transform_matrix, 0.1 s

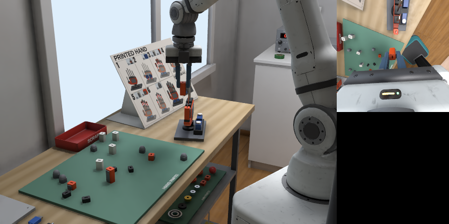R 556 -4 225, -1 1 -100, -64 -77 0, 20. Base. Camera -359 812 600, 72 -59 -36, -64 -77 0
matrix: 0.768 -0.641 -0.008 0.556 -0.641 -0.768 0.005 -0.004 -0.010 0.001 -1.000 0.225; gripper: 0.020
base: 0.000 0.000 0.000

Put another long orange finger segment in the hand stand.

matrix: 0.705 -0.709 -0.009 0.583 -0.709 -0.705 -0.004 -0.041 -0.004 0.009 -1.000 0.247; gripper: 0.000
